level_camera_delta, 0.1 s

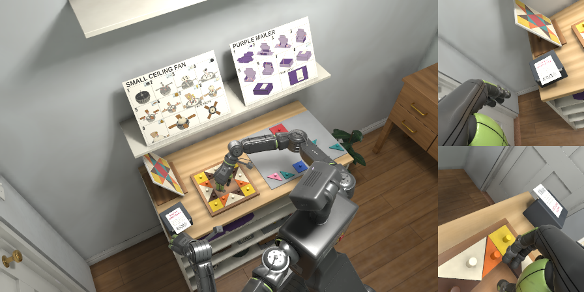R -47 1503 917, 1 100 1, -65 1 -76, 22, tips 15 28 124, 24 65 125, 6 65 125, -10 42 64, -22 41 58. L -180 1276 508, 1 100 0, 72 -1 -70, 96, tips 15 12 123, 21 -106 124, 4 -106 125, -13 -107 122, -28 -104 102. Base. Camera 2400, -4 79 62, 100 5 0

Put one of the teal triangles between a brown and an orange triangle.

R558499518499508499499t500500500i500501500m500500500r500499501l500499501 L500500500500500500500 B500500500
